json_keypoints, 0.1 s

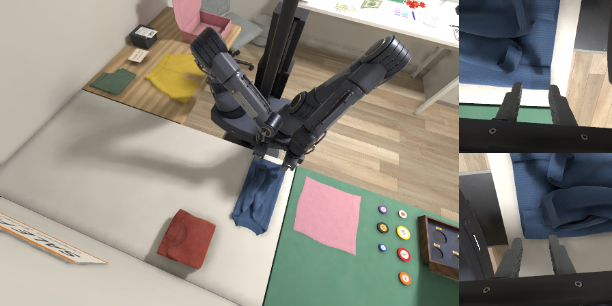R 296 86 62, 0 -1 -100, 100 0 0, 34. L 296 210 58, 0 -1 -100, -100 0 0, 35. Base. Camera 770 96 864, -47 -14 -87, -39 92 6
{"right": {"points": [296.3, 86.9, 181.8, 268.9, 86.3, 61.8, 323.4, 86.2, 61.8]}, "left": {"points": [296.1, 210.5, 178.0, 268.5, 209.6, 58.1, 323.3, 209.8, 58.0]}, "base": [0.0, 0.0, 0.000]}

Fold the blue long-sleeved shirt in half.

{"right": {"points": [296.1, 88.6, 179.5, 268.9, 88.4, 59.5, 323.4, 88.4, 59.5]}, "left": {"points": [295.8, 211.2, 176.4, 268.3, 210.4, 56.4, 323.1, 210.7, 56.3]}, "base": [0.1, 0.0, 0.000]}
